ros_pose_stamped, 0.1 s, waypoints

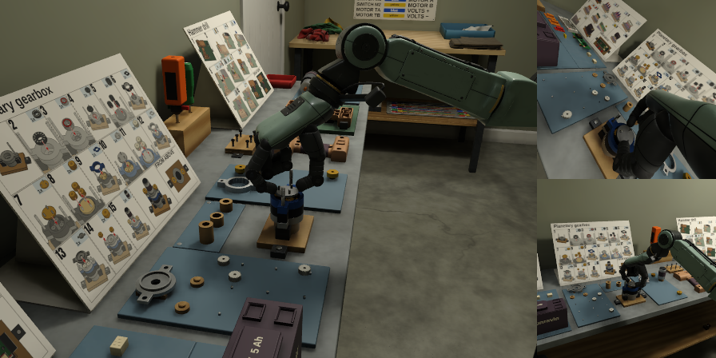R 572 -65 71, 1 3 -100, 100 0 1, 18, tips 22 30 129, 23 81 131, 8 54 76, -13 52 68. Camera 753 659 437, -19 -89 -42, -98 21 0
pose: {position: {x: 0.5716, y: -0.0647, z: 0.0714}, orientation: {x: -0.706, y: -0.708, z: -0.013, w: 0.008}}
gripper: {position: 0.0183}
thumb: {thumb_x: 0.0222, thumb_y: 0.0298, thumb_z: 0.1294}
index: {index_x: 0.0233, index_y: 0.0805, index_z: 0.1307}
middle: {middle_x: 0.0080, middle_y: 0.0539, middle_z: 0.0759}
ring: {ring_x: -0.0135, ring_y: 0.0520, ring_z: 0.0677}

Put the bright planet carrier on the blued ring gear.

pose: {position: {x: 0.5718, y: -0.0648, z: 0.0676}, orientation: {x: -0.706, y: -0.708, z: -0.013, w: 0.008}}
gripper: {position: 0.0031}
thumb: {thumb_x: 0.0225, thumb_y: 0.0376, thumb_z: 0.1260}
index: {index_x: 0.0249, index_y: 0.0708, index_z: 0.1267}
middle: {middle_x: 0.0080, middle_y: 0.0526, middle_z: 0.0768}
ring: {ring_x: -0.0135, ring_y: 0.0521, ring_z: 0.0677}
